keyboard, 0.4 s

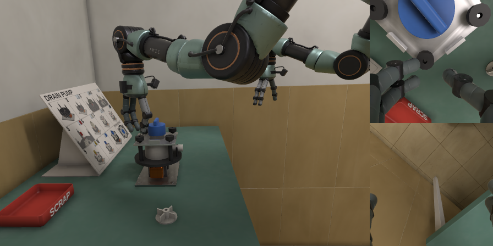R 347 175 1061, 0 100 0, -72 0 -69, 126, tips 0 -75 146, 12 74 147, -12 74 147. L -138 178 677, 1 100 0, 68 -1 -73, 26, tips 0 22 145, 12 -21 147, -12 -21 147. Base. Camera 349, -1 24 97, 100 3 0

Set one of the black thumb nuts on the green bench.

L> f2 w8
